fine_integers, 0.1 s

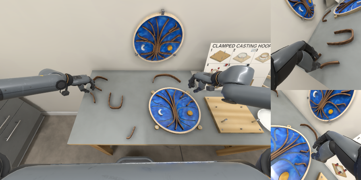R 484 -330 132, 1 0 -100, 96 26 1, 16, tips 16 30 124, 25 63 125, 6 63 124, -13 40 67. L 534 278 66, 5 -5 -100, -70 72 -7, 14, tips 17 -32 123, 25 -62 125, 6 -62 124, -13 -40 67. Base. Camera 123 -1 612, 59 -1 -81, -2 -100 0
48423,-33035,13197,19046,24945,68,1627,1633,3034,12356,2495,6301,12480,560,6321,12412,-1313,4047,6659,53351,27753,6608,-11707,28833,-1025,1417,1659,-3163,12347,2490,-6247,12489,560,-6212,12416,-1310,-4026,6674,0,0,0

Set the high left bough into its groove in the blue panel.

48417,-33030,13160,19061,24939,52,1603,1631,2998,12398,2496,6341,12409,560,6295,12408,-1317,4047,6670,53313,27962,5442,-11715,28839,-1022,1401,1664,-3128,12355,2458,-6276,12477,560,-6233,12425,-1314,-4029,6719,-1,0,-1
